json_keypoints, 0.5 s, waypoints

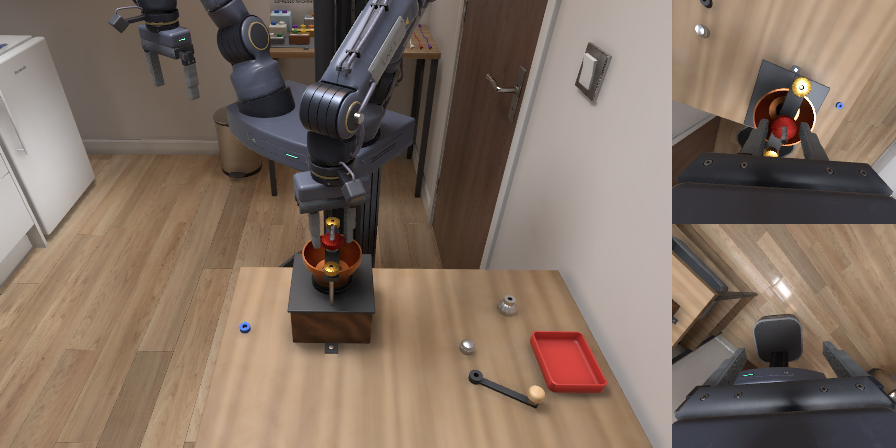R 367 -87 1129, 0 0 -100, 0 -100 0, 110. L 447 401 1010, 0 0 -100, 81 -59 0, 45. Base. Camera 924 778 1500, -63 -49 -61, -61 79 0
{"right": {"points": [367.4, -87.2, 1248.7, 367.3, -22.1, 1128.7, 367.2, -152.1, 1128.6]}, "left": {"points": [447.7, 400.3, 1130.5, 473.3, 381.5, 1010.3, 421.2, 419.6, 1010.6]}, "base": [0.0, 0.0, 0.000]}

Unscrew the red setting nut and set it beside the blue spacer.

{"right": {"points": [367.3, -87.1, 1248.7, 367.3, -22.0, 1128.8, 367.2, -152.0, 1128.6]}, "left": {"points": [448.3, 400.6, 1130.1, 452.2, 378.7, 1010.0, 443.5, 423.4, 1010.2]}}
